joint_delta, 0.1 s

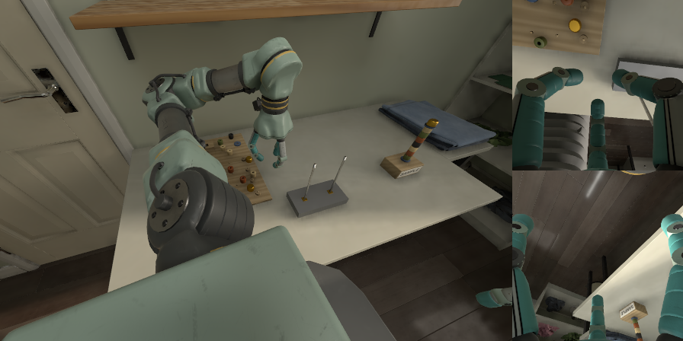R joints 116 18 -102 100 -96 99 138, 451 -34 227, 0 0 -100, 0 100 0, 142, tips 0 -82 147, 71 41 147, -71 41 147. L joints 123 97 -100 135 -130 139 20, 250 438 182, 1 0 -100, 84 54 0, 39, tips 0 27 146, 24 -14 147, -24 -14 146. Torso joints 253. Base. Head 67 46. Camera 55 77 550, 27 64 -72, 92 -38 0

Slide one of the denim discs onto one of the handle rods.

L437637512519427488380500t500500500i500500500m501500500 B500500500 E499500
